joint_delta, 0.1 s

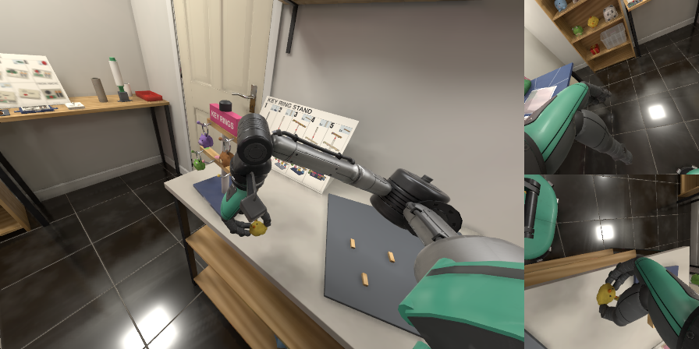R joints 83 57 -59 129 80 -106 2, 399 -202 899, -13 -57 -81, 44 70 -57, 34, tips 15 22 124, 24 72 126, 6 69 124, -10 42 58, -22 41 52. L joints 96 141 -39 127 115 -85 35, 253 462 1117, 11 -17 -98, -82 -57 1, 96, tips 15 12 123, 21 -106 124, 4 -106 125, -13 -107 122, -28 -104 102. Torso joints 161. Base. Head -31 23. Camera 185 -48 1219, 68 -47 -56, -50 -86 12

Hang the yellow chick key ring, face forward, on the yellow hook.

R633368341477411483636485t500506500i499494499m500500501r500500500l501499501 L501501498501500500499500 T501 B500500500
